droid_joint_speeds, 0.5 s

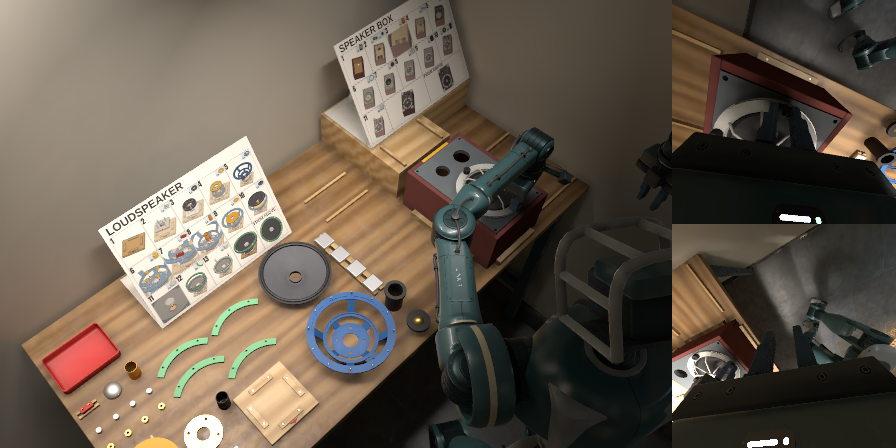R joints 122 56 -96 104 -67 106 116, 409 -272 313, -1 -1 -100, -92 -40 1, 26. L joints 93 -4 -87 51 91 -94 101, 544 -46 164, -2 -1 -100, -72 69 0, 17. Torso joints 380. Base. Camera -374 523 1430, 58 -7 -81, -13 -99 0

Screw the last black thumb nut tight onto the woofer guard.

[0.00, 0.00, 0.00, 0.00, 0.00, 0.00, 0.00, 0.77, 0.00, 0.00, 0.02, 0.01, -0.02, -0.01, -2.08, 0.90, -0.002, 0.000, 0.000, 0.000]
